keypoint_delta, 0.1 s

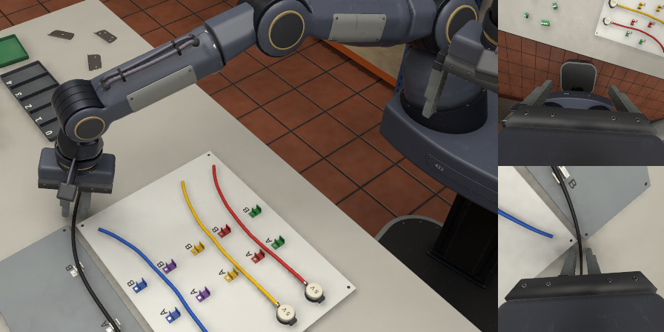R -291 730 577, -25 97 -3, -96 -26 -11, 19. L 280 457 490, 0 100 0, -76 0 65, 110. Camera 746, 0 73 68, 100 0 0

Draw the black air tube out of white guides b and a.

R500502500481496497517505501 L500500500
